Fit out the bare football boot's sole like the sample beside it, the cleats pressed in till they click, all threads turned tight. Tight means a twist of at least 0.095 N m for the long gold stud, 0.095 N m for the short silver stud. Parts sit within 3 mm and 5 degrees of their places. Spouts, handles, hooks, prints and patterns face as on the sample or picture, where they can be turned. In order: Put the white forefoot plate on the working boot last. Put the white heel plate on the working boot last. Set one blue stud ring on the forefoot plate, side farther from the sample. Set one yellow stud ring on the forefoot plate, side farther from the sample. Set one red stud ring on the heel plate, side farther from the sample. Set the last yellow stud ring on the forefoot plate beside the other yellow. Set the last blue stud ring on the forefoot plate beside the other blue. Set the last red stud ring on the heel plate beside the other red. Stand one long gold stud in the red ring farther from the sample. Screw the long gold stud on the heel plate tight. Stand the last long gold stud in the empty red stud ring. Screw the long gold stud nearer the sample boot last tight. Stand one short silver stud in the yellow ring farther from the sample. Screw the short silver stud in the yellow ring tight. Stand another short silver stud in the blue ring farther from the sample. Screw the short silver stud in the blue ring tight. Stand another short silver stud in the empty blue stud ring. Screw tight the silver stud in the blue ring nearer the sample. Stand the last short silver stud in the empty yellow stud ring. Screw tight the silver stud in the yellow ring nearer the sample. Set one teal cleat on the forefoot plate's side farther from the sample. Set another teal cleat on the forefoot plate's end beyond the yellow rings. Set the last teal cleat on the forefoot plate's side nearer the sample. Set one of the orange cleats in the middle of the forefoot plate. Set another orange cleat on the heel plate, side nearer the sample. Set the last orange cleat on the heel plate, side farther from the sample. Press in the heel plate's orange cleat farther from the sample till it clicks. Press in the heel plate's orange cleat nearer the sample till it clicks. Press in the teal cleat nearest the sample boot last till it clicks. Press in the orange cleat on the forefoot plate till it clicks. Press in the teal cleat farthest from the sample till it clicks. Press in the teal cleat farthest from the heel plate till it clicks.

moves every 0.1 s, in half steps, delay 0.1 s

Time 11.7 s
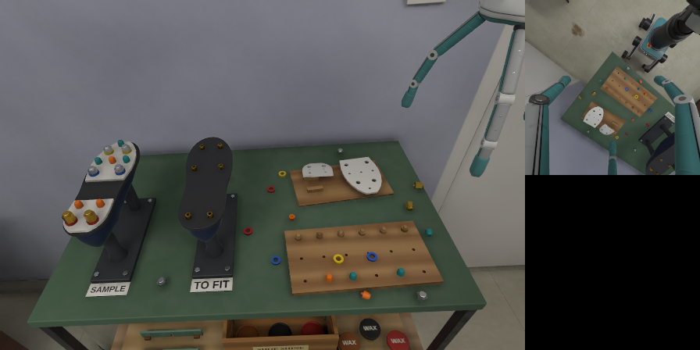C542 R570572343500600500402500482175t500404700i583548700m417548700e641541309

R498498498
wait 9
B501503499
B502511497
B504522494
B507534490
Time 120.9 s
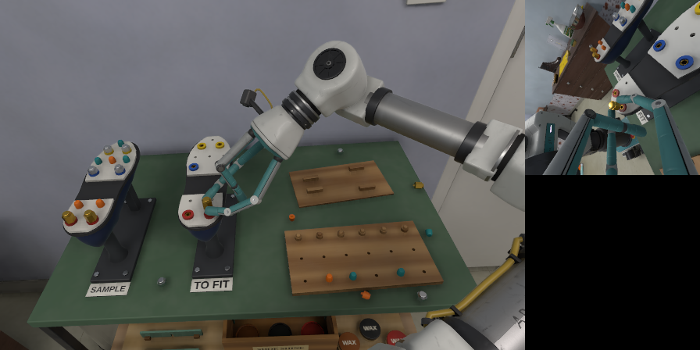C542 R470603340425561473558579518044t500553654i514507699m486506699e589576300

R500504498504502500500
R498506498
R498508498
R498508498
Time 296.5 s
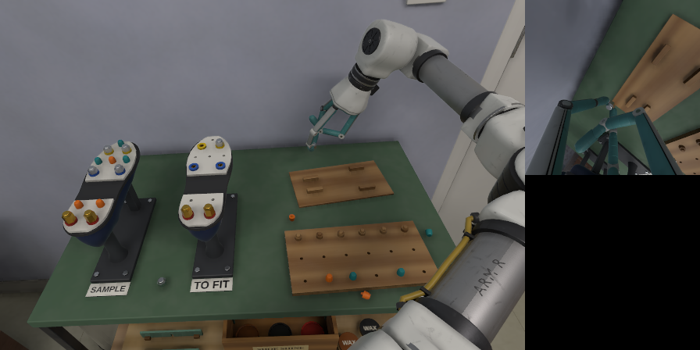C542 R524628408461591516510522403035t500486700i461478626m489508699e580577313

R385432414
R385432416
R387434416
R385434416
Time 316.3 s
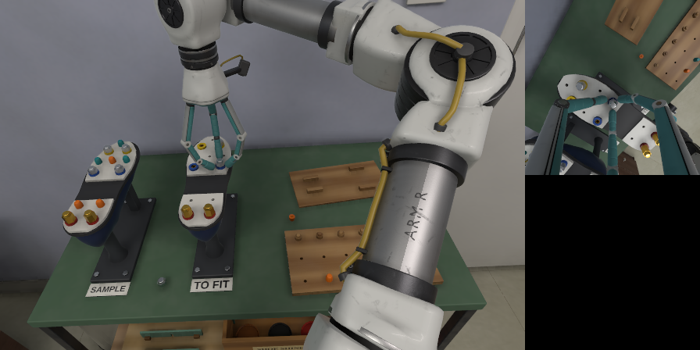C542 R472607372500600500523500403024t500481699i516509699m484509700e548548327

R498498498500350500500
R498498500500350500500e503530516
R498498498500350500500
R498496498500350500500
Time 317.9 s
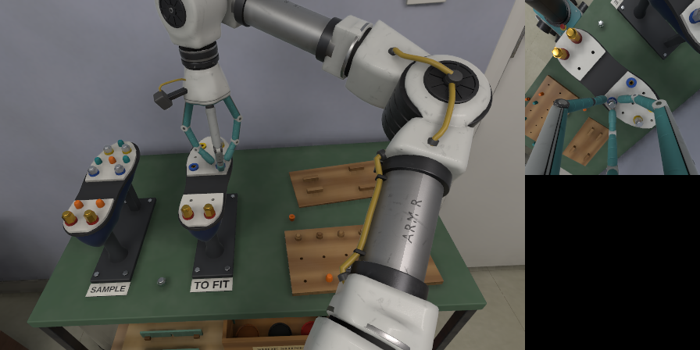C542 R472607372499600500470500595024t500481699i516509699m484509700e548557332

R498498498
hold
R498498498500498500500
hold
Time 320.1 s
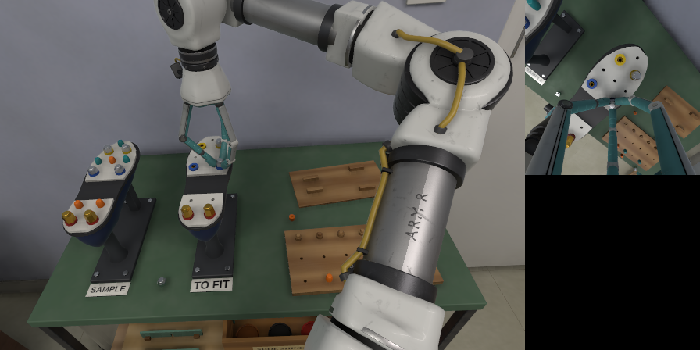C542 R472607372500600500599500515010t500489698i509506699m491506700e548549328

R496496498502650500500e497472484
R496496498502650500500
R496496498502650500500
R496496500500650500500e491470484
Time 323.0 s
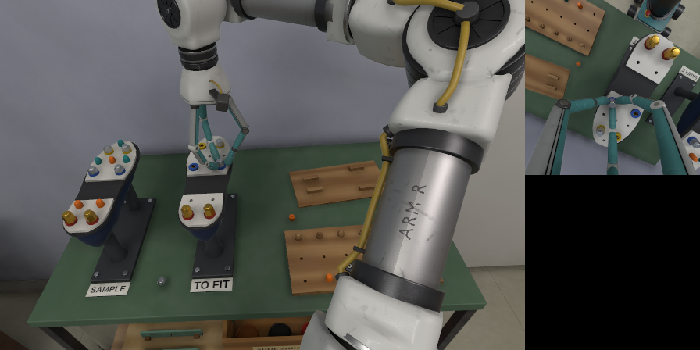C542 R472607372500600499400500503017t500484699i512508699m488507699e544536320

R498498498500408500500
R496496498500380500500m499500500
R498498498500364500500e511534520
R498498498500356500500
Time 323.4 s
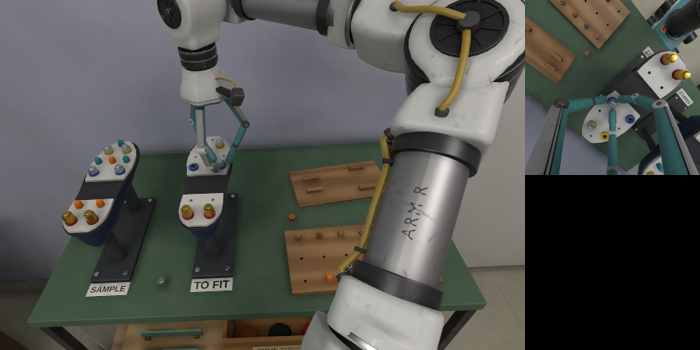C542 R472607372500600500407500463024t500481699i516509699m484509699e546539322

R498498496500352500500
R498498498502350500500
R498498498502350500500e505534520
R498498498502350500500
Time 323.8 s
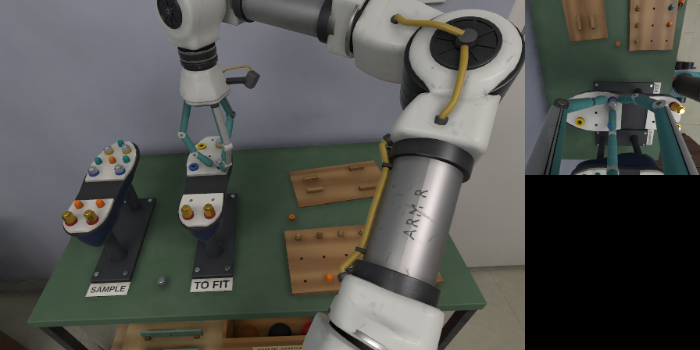C542 R472607372500600500462500408024t500481699i516509699m484509700e547544325

R498496498500350498500
R498498498500350498500e505534518
R498498498500350500500
R498496498500350500500e504528514
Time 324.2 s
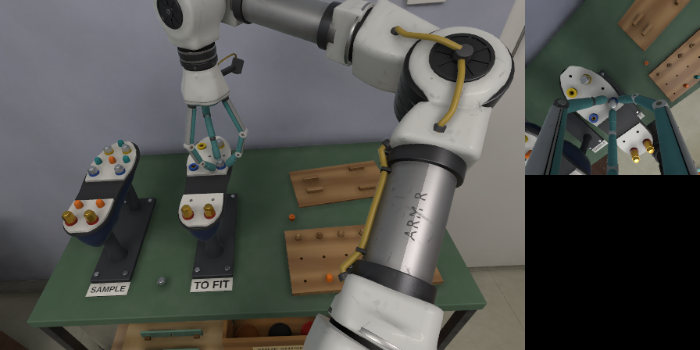C542 R472607372500600500542500409024t500481699i516509699m484509700e548549328

R498498498500350500500
R498498498500352500500
R498498498500352500500e502528514
R498496498500352500500
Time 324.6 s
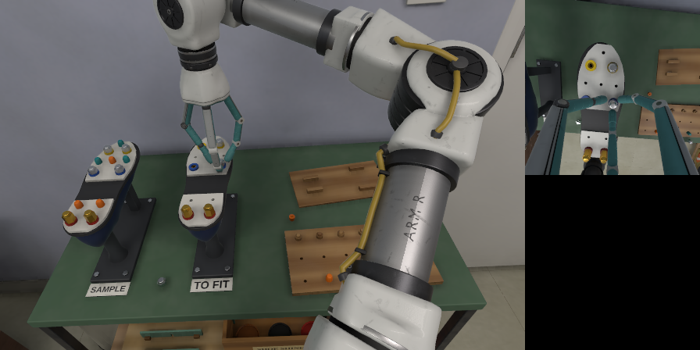C542 R472607372500600500595500469024t500481699i516509699m484509700e548553330

R498496498500350500500
R498498498500350500500e502528512
R498498498500350500500e500516508
R498498498500350500500e504502498
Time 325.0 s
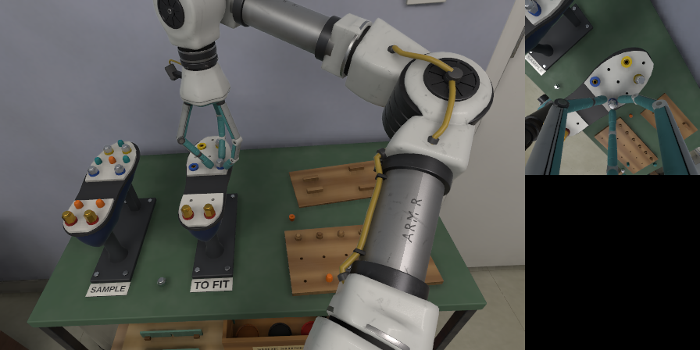C542 R472607372500600500588500548024t500481699i516509699m484509700e548557332

R498498498500350500500
R498498498500350500500e502512504
R498498498500356500500e504502498
R498498498500364500500
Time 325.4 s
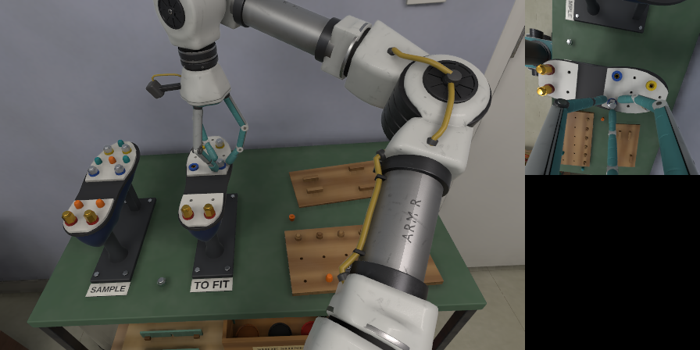C542 R472607372500600500524500597024t500481699i516509699m484509700e548558332

R498498496500392500500e502502500
R498498498500432500500
hold
hold
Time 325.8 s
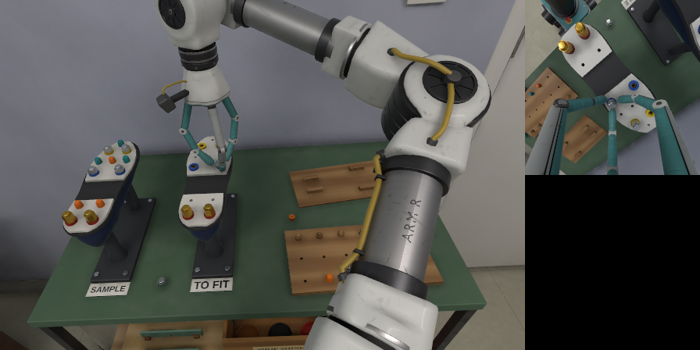C542 R472607372500600500462500592024t500481699i516509699m484509700e548558332

hold
hold
R498498498500502500500t500502500i498498500m502499500
R498498498500506500500t500504500i496497500m504498500
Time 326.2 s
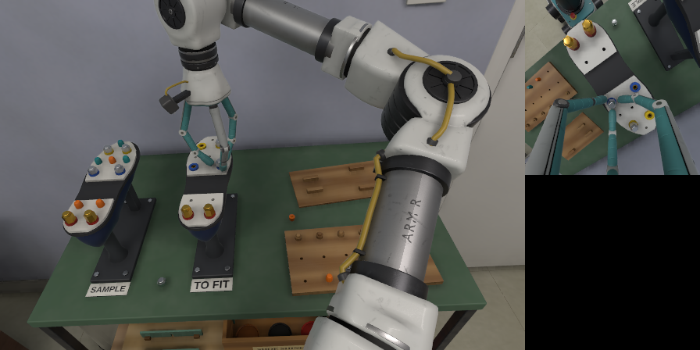C542 R472607372500600500457500591024t500482699i516509699m484509700e548558332

R498498498500508500500m504498500
R498498498500514500500t500504500i496498500m504497500
R498496498500540500500t500504500i496498500m504497500
R498496498500570500500t500499500i496498500m505497500
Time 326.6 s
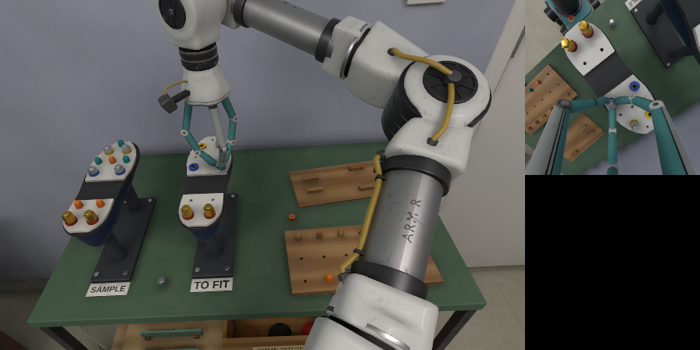C542 R472607372500600499462500593014t500486699i511506700m488507700e548558332

R498498498500602500500t500503499i495497498m505497498e502484492
R498498498500622500500t500512495i485492493m515491493
R498498496500634500500t500521492i476487488m524486488
R498496496500640500500t500519493i478488489
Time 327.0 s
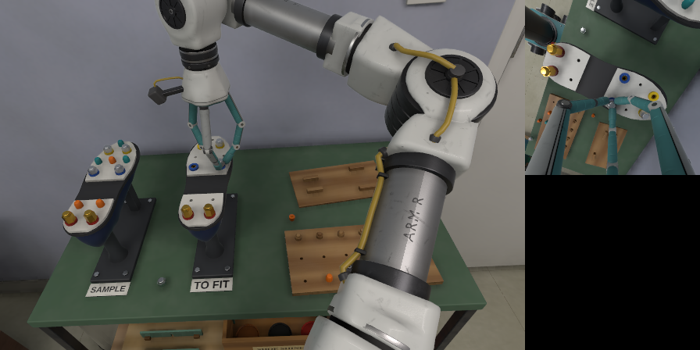C542 R472607372499600500515501599011t500487699i509505699m490506700e548555331

R496496498500642500500t500519493i475486488m525484487e498478488
R496496498500642500500t500517494i478487489m522485489
R496496498500642500500t500519493i475486488m525484487
R496496498500640500500t500520492i474485487m527483486e499472484
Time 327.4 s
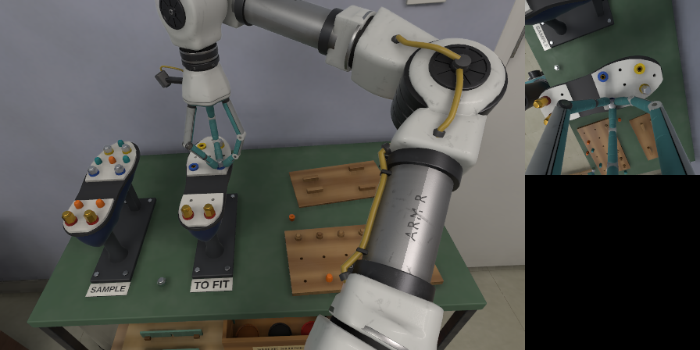C542 R472607372500600500580500560010t500488698i509505699m490506699e548552329

R496496498500640500500
R496496498500642498500
R496496498500642500500t500519493i474484487
R496496498500642500500e496476486
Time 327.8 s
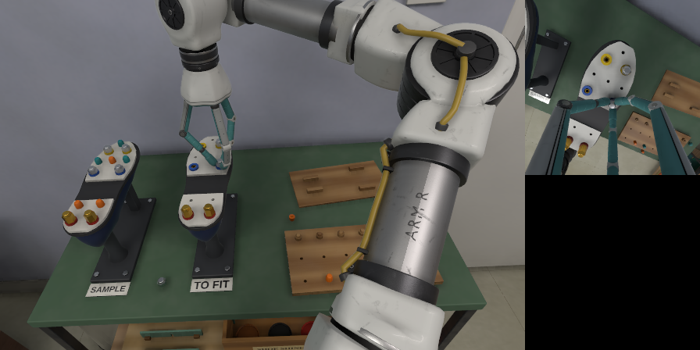C542 R472607372500600500599500487010t500488698i509506699m490507699e548547327

R496496498502642500500
R496496498500642500500
R494496498500642500500e493472484
R496496500500640500500
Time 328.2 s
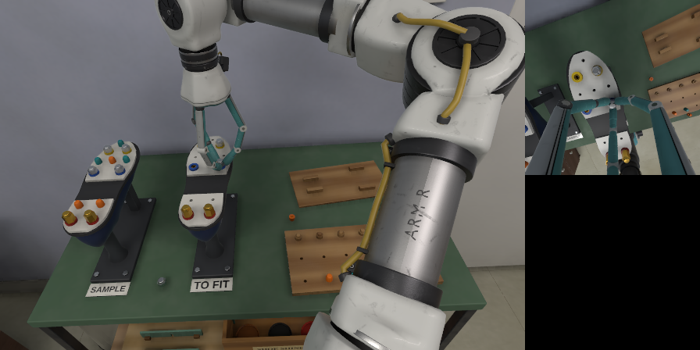C542 R472607372500600500561500421010t500488698i509505699m491507699e547543324

R496496500500632500500
R496496500502618498500i472486486m524480486
R496496500502584500500
hold
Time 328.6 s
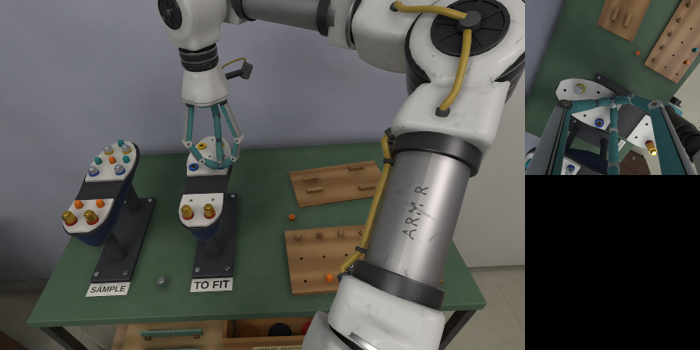C542 R472607372500600500495500400010t500489698i511504699m492508699e545538321

hold
R498496500500506500500i470488486m522478487
hold
hold
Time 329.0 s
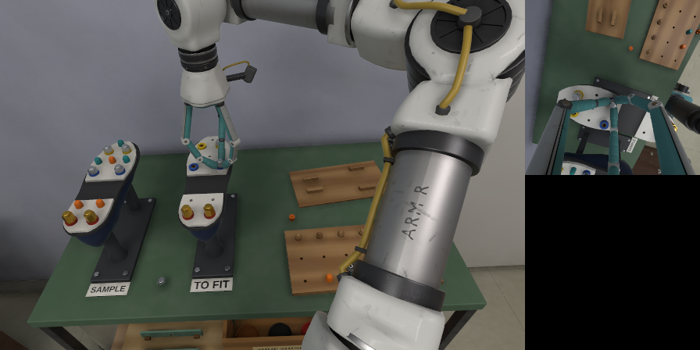C542 R472607372500600500481500402010t500488698i511504699m492508699e545537321

R496496500500520500500e504510506
R496494500500542500500i470489486m522477486
R498494500500558500500
R498494500502566500500
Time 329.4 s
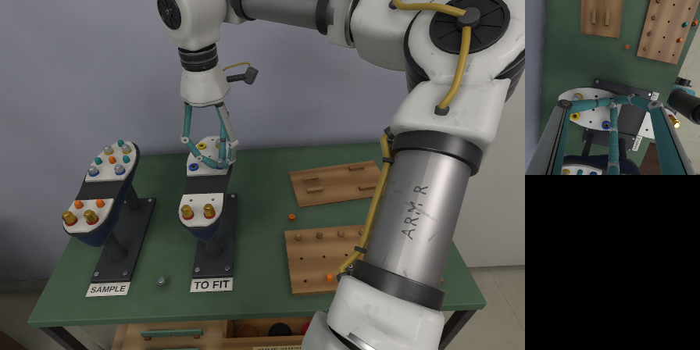C542 R472607372500600499469499405010t500488698i511504699m492508699e545537321

R498494500502568500500i469490486m521476487e500500500
R496494500502566500500e504512508
R498494500500548500500
hold
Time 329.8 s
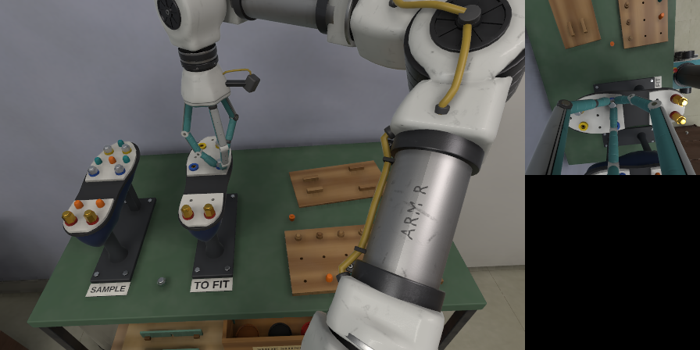C542 R472607372500600500438500422010t500488698i511504699m492507699e545536320

Ri468491485m520475486
hold
Rt501519493i467492485
hold
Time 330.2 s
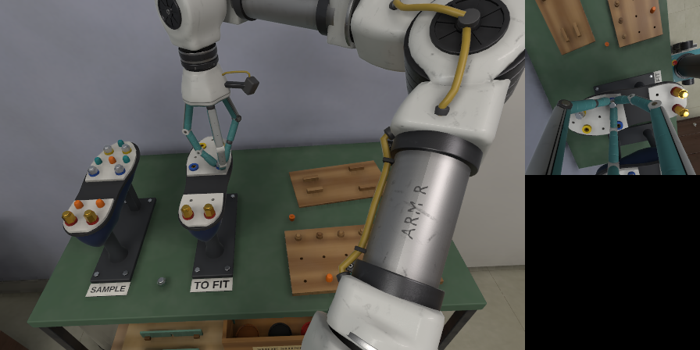C542 R472607372500600499432500427010t500488698i511504699m492507699e545538321

R498494500502512500500t501518493m519474486
R496492500502534500500
R498492500500542500500
R498492500500532500500t501519493i466493485m519473486
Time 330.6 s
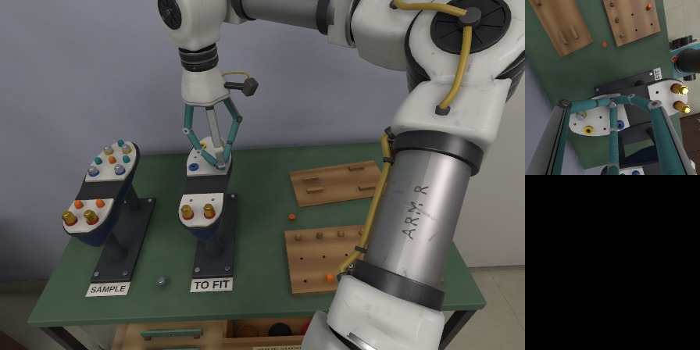C542 R472607372500600500425500433010t500488698i511504699m492507699e545537321

hold
hold
hold
Rt501519493i465494485m518471486
Rt501514495i473495489m517484491
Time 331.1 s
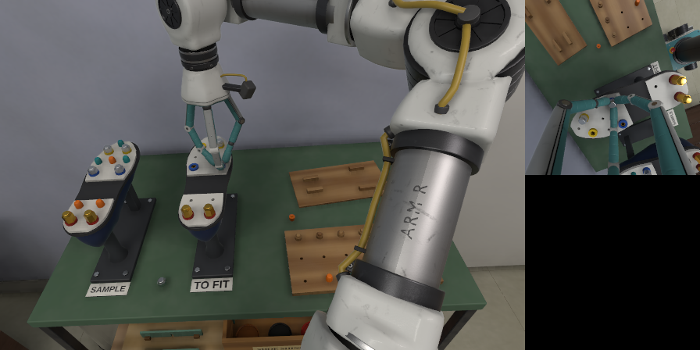C542 R472607372500600499419499441011t500488698i511504699m492508699e545537320

Rt500505498i491499497m505492497
Rt500499500i501500500m499500500
Rt500498500i501500500m498500500
Rt500498500i500501500m498500500
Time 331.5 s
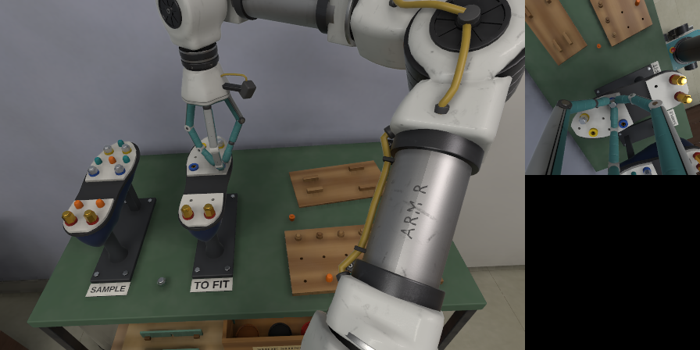C542 R472607372500600499419499441013t500487698i513505700m492509699e545536320

Rt500498500i500501500m498500500
Rt500497500i501502499m497501500
Rt500499500i502502499
hold
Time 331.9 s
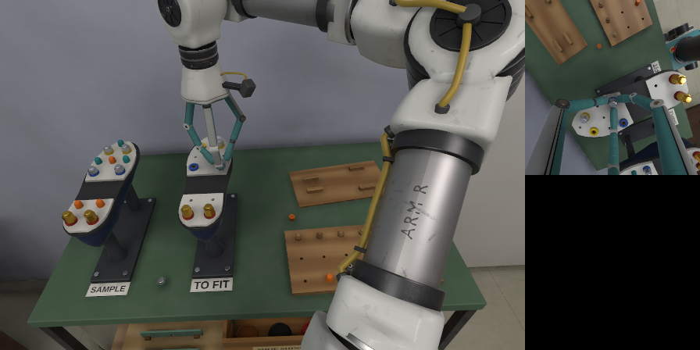C542 R472606372500600500419500442020t500483698i515506700m488510699e545536320

Ri502502500m497501500
R496494496t500499501i501502500m497500500
R494480494500498498500t500498501i500502500m497499500
R490462488500492498500
R479452473500480500500t500499500
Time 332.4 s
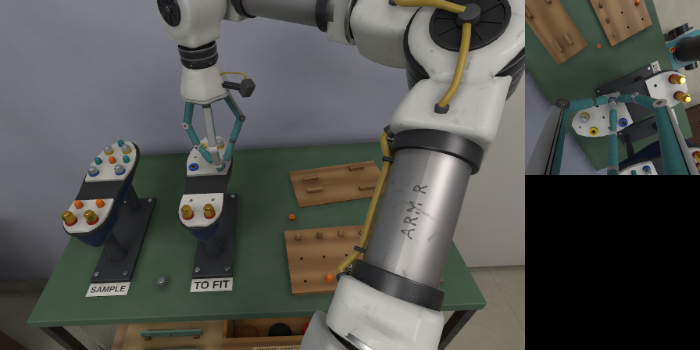C542 R472606372500600500419500441024t500483699i517509699m485510699e545536320

R468454455500466500500t500499500
R458464441500456500500
R450476432500452500500
R446486428500450500500
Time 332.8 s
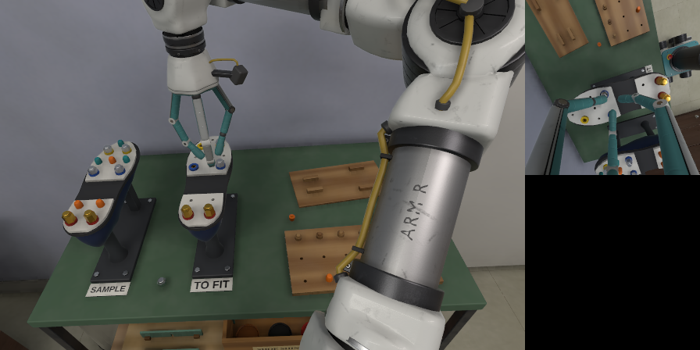C542 R468599367500600500428500430025t500481699i517509699m484510699e543534319

R444494428500450500500
R444502428500450500500
R444508428500450500500
R446516428500450500500e480502511
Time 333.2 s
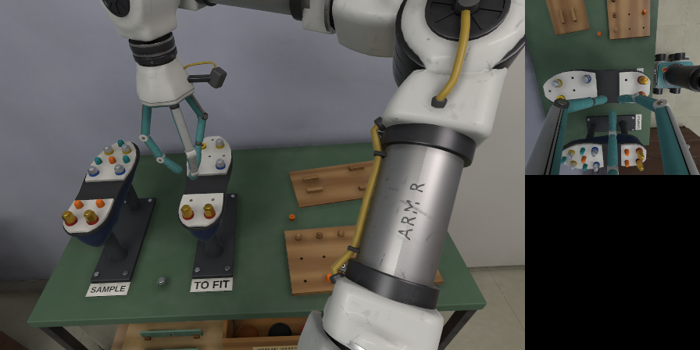C542 R459598356500600500450500413025t500481699i517509699m484510699e540533319

R448524430500448500500e484504511
R450530430500448500500
R450536432500448500500
R454544436498450500500
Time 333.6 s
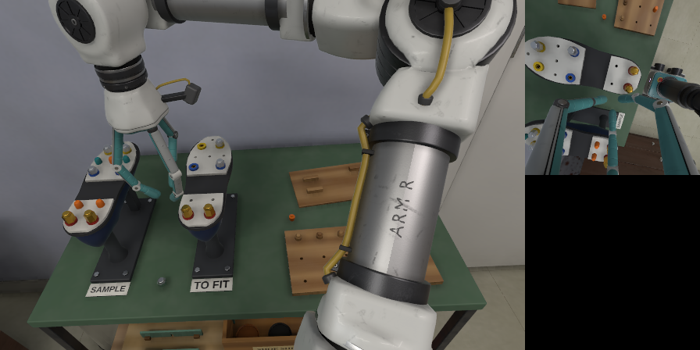C542 R451601345500600501477501403025t500481699i517509699m484510699e537532321

R456552440498450500500
R462560449498450500500
R468566455500450500500
R473574463500450502500
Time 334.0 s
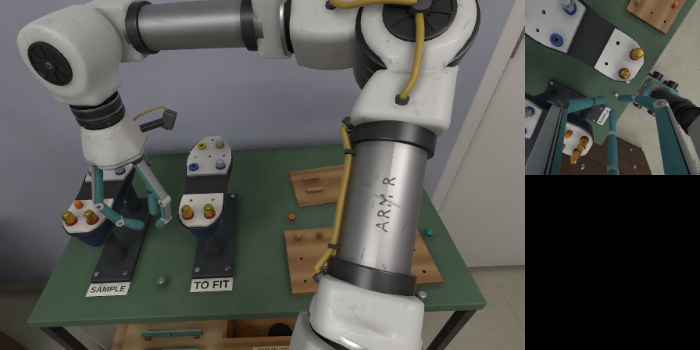C542 R444609335501600500504500400025t500481699i517509699m484510699e532535325

R479578471500450502500e487540534
R485584481500448500500e489544536
R488584488500450500500e489548536
R494586492500452500500e495550534
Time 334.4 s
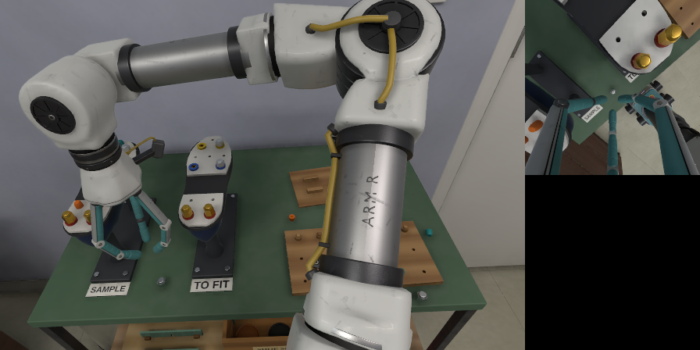C542 R441622331500600500532500405025t500481699i517509699m484510699e529540330

R496584496500458500500
R498578496500470500500
R498566498
R498544496
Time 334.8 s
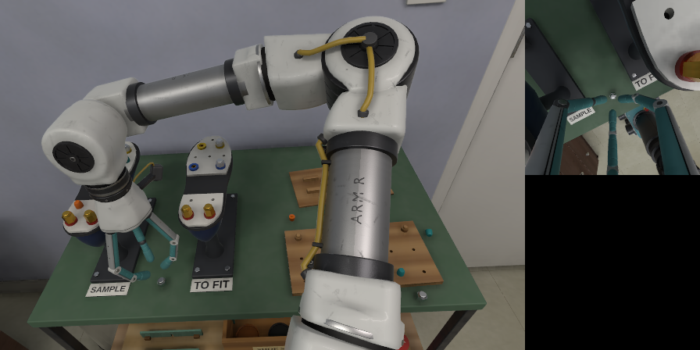C542 R440635330500600500554500416025t500481699i517509699m484510699e527547335

hold
R498508498
hold
hold
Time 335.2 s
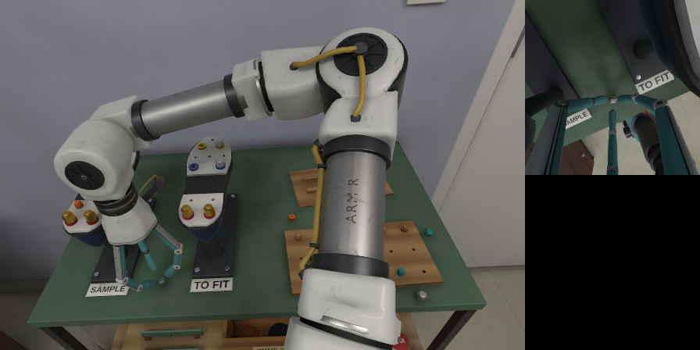C542 R440641330500600500556500417025t500481699i517509699m484510699e526550337

hold
hold
R500510498500498500500
R500524498500496500500
R500532498
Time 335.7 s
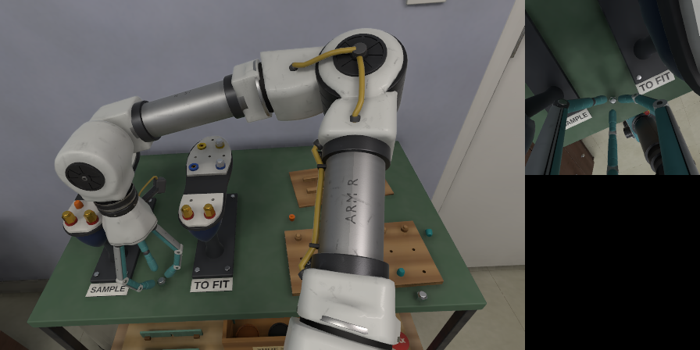C542 R440642330500600500556500417025t500481699i517509699m484510699e526550337

R500532498
R500522498
hold
hold
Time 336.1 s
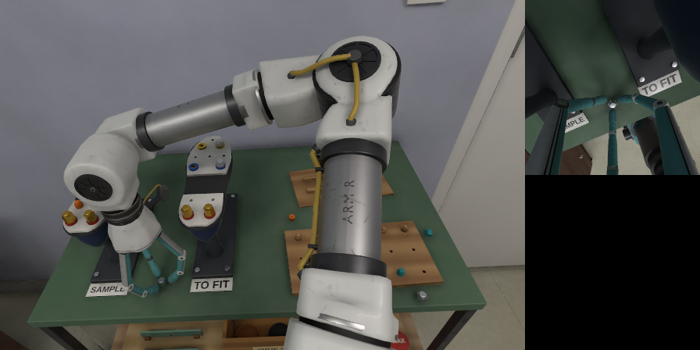C542 R441647330500600500557500418025t500481699i517509699m484510699e526553338

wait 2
Rt500505500i496498500m504497500
hold
Rt500505500i496498500m504497500
Rt500505500i496498500m504498500
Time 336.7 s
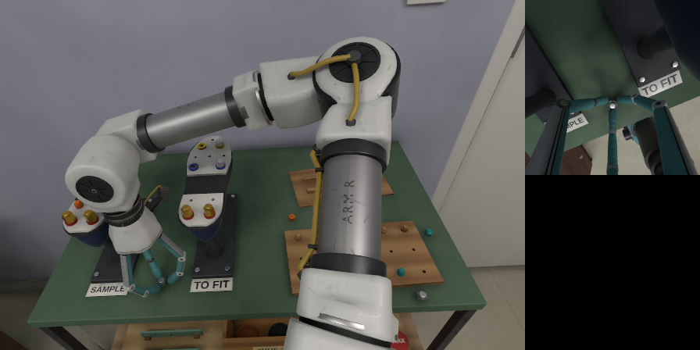C542 R441647330500600500557500418018t500485699i514508699m487507699e526553339

Rt500505500i496498500m504498500
Rt500501500i499500500m501499500
Rt500505498i493496497m507495497
Rt500510496i487492495m514491494
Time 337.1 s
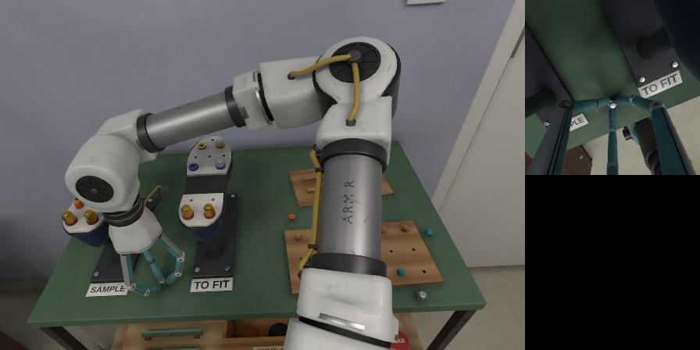C542 R441647330500600500557500418013t500488700i512507700m489507700e526553339

Rt500514494i483490492m518489491
Rt500513495m518490492
hold
hold
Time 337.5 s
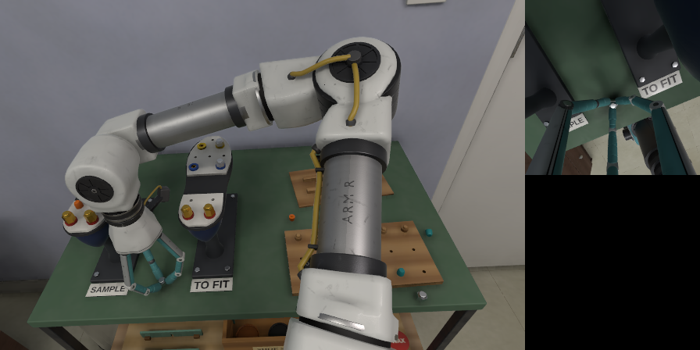C542 R441647330500600500557500418011t500489699i511506699m490506699e526553339

R498474496500496500500i484490493
R498446494500492500500
R500410492500484500500
R502384490500476500500e521460473
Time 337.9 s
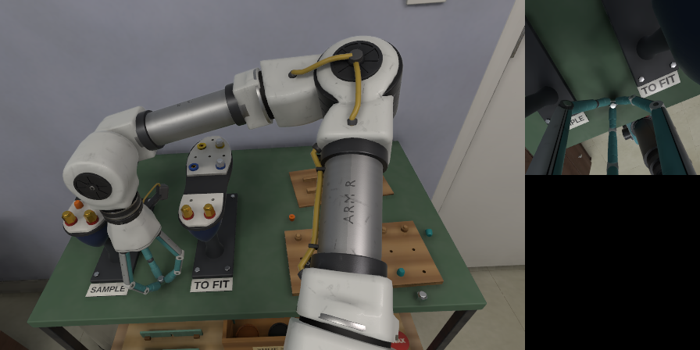C542 R441645329500600500559500419011t500489699i511506699m490506699e527552338

R504364488500470500500e521456469
R506354488500468500500e523452465
R508350486500466500500
R508350488500464500500
